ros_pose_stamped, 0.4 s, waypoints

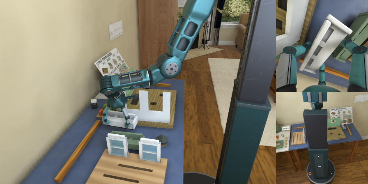R 433 116 86, 2 -5 -100, -9 99 -6, 87, tips 0 -40 154, 50 29 153, -50 29 153. Base. Camera 13 805 631, 37 -82 -44, -92 -39 -5
pose: {position: {x: 0.4326, y: 0.1159, z: 0.0865}, orientation: {x: -0.046, y: 0.999, z: -0.028, w: 0.010}}
gripper: {position: 0.0870}
thumb: {thumb_x: 0.0000, thumb_y: -0.0401, thumb_z: 0.1538}
index: {index_x: 0.0501, index_y: 0.0289, index_z: 0.1526}
middle: {middle_x: -0.0497, middle_y: 0.0287, middle_z: 0.1525}
base: {forward: 0.0000, left: 0.0000, turn_left: 0.000}

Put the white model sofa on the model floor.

pose: {position: {x: 0.4436, y: 0.1025, z: 0.2298}, orientation: {x: -0.168, y: 0.979, z: -0.101, w: 0.061}}
gripper: {position: 0.0723}
thumb: {thumb_x: 0.0000, thumb_y: -0.0199, thumb_z: 0.1487}
index: {index_x: 0.0390, index_y: 0.0225, index_z: 0.1524}
middle: {middle_x: -0.0386, middle_y: 0.0222, middle_z: 0.1523}
base: {forward: -0.0001, left: 0.0000, turn_left: -0.001}
